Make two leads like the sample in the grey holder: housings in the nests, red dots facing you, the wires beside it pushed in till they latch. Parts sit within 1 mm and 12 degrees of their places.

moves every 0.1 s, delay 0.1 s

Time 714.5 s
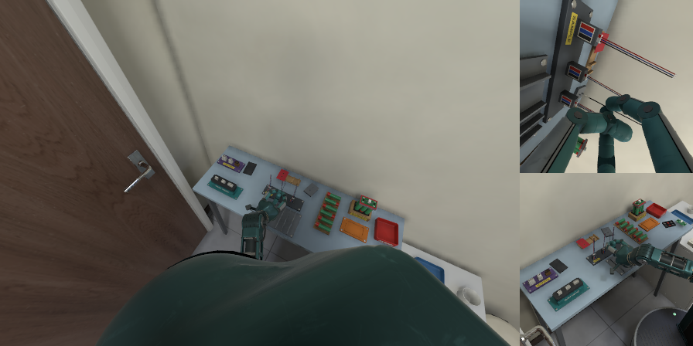C555 R523683349552520583516402513009t500522618i507504651m493504651e494648238 E465555

R504506511502494490500
R505507514502496493500
R506507514501497497500
R506505511500499499500
R504502506
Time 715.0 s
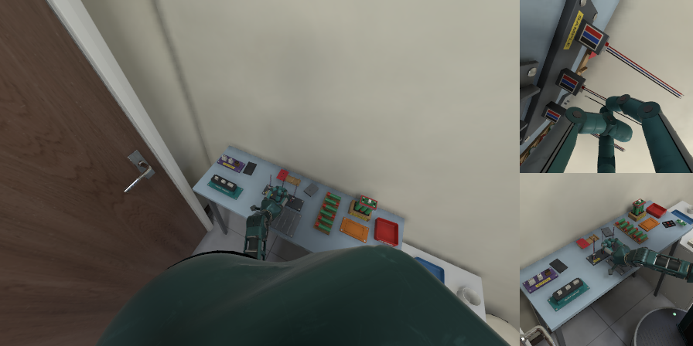C555 R526686356547512587503401512009t500522618i507504651m493504651e494648243 E465555

hold
hold
hold
hold
hold
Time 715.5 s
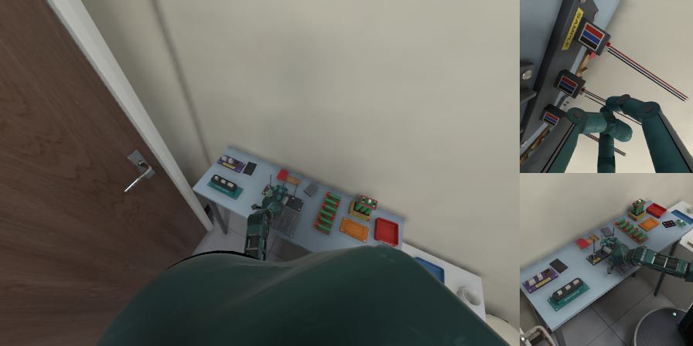C555 R526686356548512587504401512009t500522618i507504651m493504651e494648244 E465555

hold
R499501500
R499502501
hold
hold
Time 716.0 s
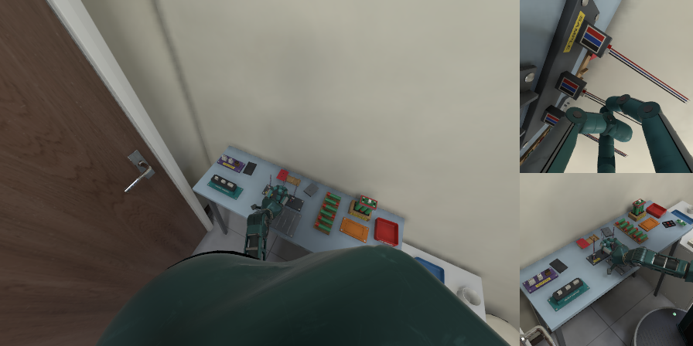C555 R526687356548512587504401512009t500522618i507504651m493504651e494648244 E465555

hold
hold
hold
R500501500
R500502500
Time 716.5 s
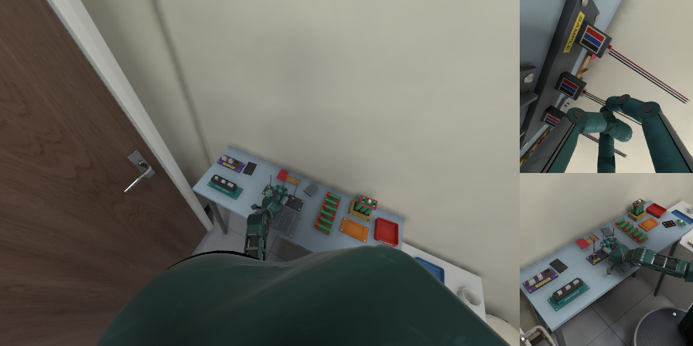C555 R526687356548512587504401512009t500522618i507504651m493504651e494648244 E465555

hold
hold
R499501499
R497501499
R496500499
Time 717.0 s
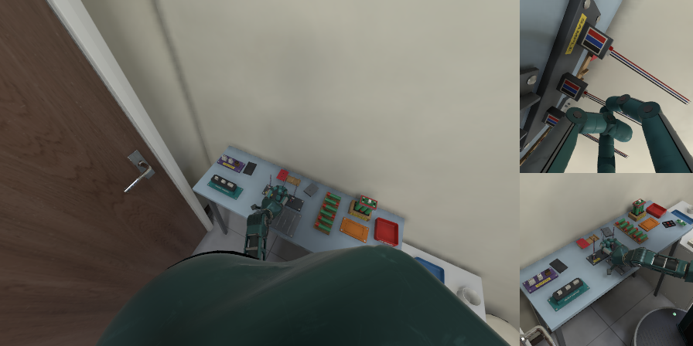C555 R526688356548512587504401512009t500522618i507504651m493504651e494648244 E465555

R497500499
hold
hold
hold
R499500500
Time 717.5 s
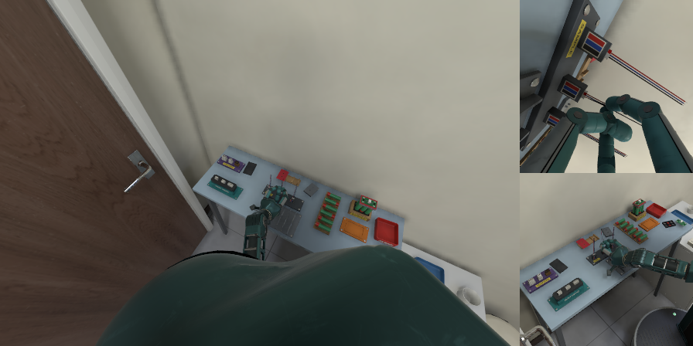C555 R525688356548512587504401512009t500522618i507504651m493504651e494648244 E465555

hold
R499500500
hold
R501500500
R502500500
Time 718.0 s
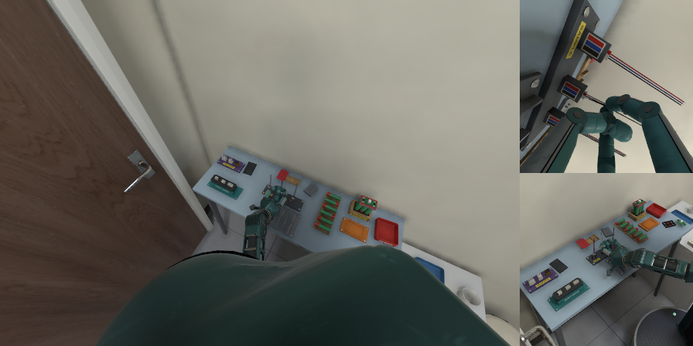C555 R525688356548512587504401512009t500522618i507504651m493504651e494648244 E465555

R503500501
R503500501
hold
hold
hold
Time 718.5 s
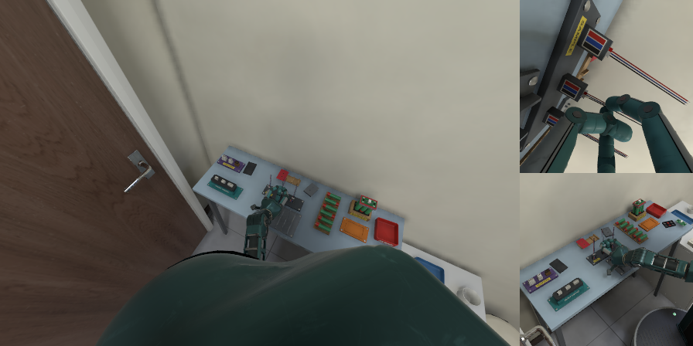C555 R526688356548512587504401512009t500522618i507504651m493504651e494648244 E465555

hold
R500501500
hold
hold
hold
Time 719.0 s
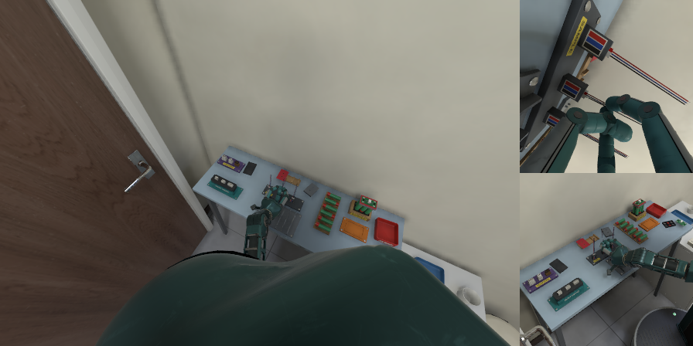C555 R526688356548512587504401512009t500522618i507504651m493504651e494648244 E465555

R500500500
R498500499
R495500499
hold
hold
hold
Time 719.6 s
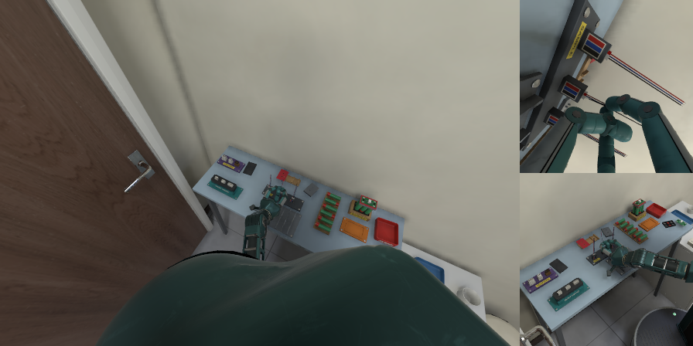C555 R524688356548512587504401512009t500522618i507504651m493504651e494648244 E465555

R502500501
R503500501
R503500500
R502500500
hold
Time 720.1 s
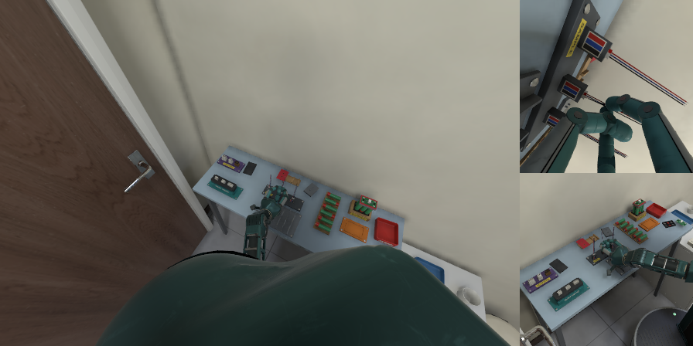C555 R525688356548512587504401512009t500522618i507504651m493504651e494648244 E465555

hold
hold
R500501500
hold
hold
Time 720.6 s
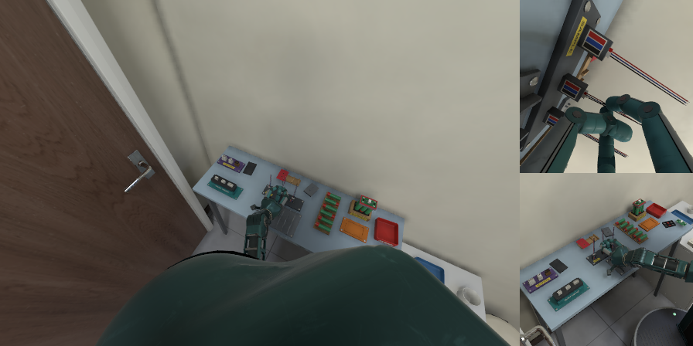C555 R525688356548512587504401512009t500522618i507504651m493504651e494648244 E465555

R500500500
hold
R497500500
R495500499
R496500499
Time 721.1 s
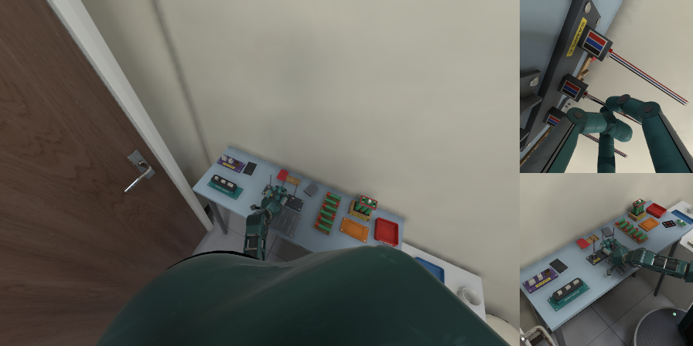C555 R525688356548512587504401512009t500522618i507504651m493504651e494648244 E465555

hold
R501499501
R503499501
R504500501
R503500500
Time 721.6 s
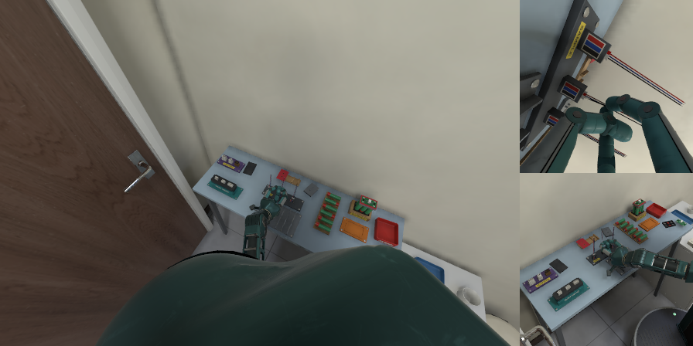C555 R525688356548512587504401512009t500522618i507504651m493504651e494648244 E465555

hold
hold
hold
hold
R500501500
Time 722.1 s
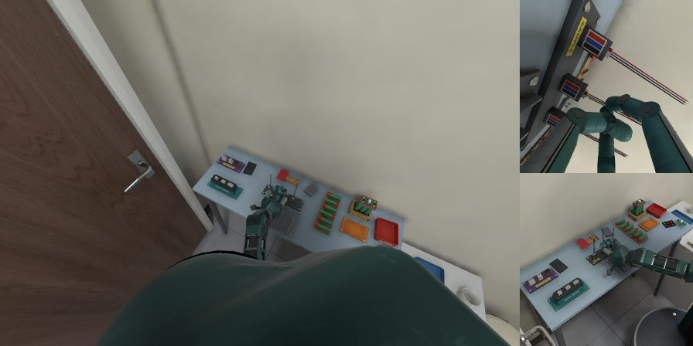C555 R525688356548512587504401512009t500522618i507504651m493504651e494648244 E465555

hold
hold
R501500500
R502501500
R503501501
